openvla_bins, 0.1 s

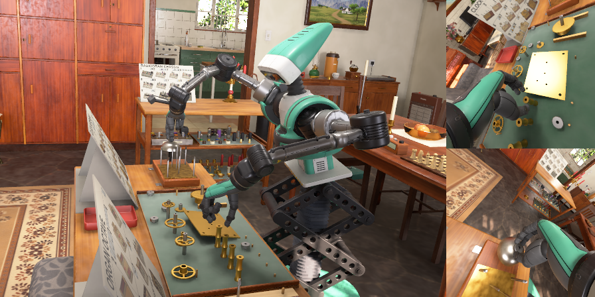R -217 -47 1790, -8 96 27, -19 -28 94, 17, tips 14 29 124, 24 59 125, 6 62 125, -10 43 56, -22 41 51. L -10 192 1172, -8 96 27, 88 20 -43, 31, tips 15 -24 124, 23 -70 125, 6 -70 125, -10 -40 66, -21 -39 60. Base. Camera 595, 8 -96 -27

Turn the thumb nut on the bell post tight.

128 128 128 125 166 139 5 128 128 128 128 128 128 128 128 128 128 128 128 128 128 128 128 128 128 128 128 128 83 128 128 128 128 128 128 128 128 128 128 128 128 128 128 128 128 128 128
